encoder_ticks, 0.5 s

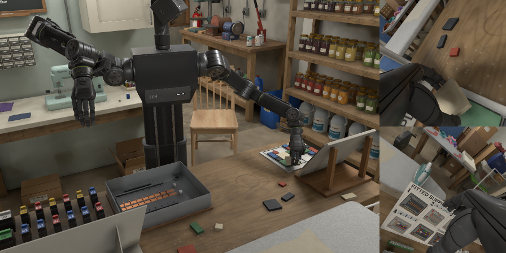R joints -13 128 23 116 100 -51 46, 490 -287 461, 0 0 -100, 100 0 0, 81, tips 13 -10 103, 18 89 104, 3 90 105, -11 90 102, -24 88 86. L joints -42 40 40 93 81 -58 -55, 253 539 56, -6 1 -100, -96 28 6, 52, tips 13 -7 105, 20 -72 105, 6 -71 105, -8 -35 47, -18 -35 42. Torso joints 848. Base. Camera 1478 -191 837, -90 19 -41, 22 98 -3
1899,3502,2309,3367,3184,1468,2572,81,13,-10,103,18,89,104,3,90,105,-11,90,102,-24,88,86,1567,2500,2508,3104,2974,1388,1428,52,13,-7,105,20,-72,105,6,-71,105,-8,-35,47,-18,-35,42,848,0,0,2048

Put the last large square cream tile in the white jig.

1899,3502,2309,3367,3184,1468,2573,81,13,-10,103,18,89,104,3,90,105,-11,90,102,-24,88,86,1556,2492,2603,2958,2944,1430,1527,37,13,-20,104,20,-66,105,5,-64,104,-9,-36,46,-18,-35,42,848,0,0,2048
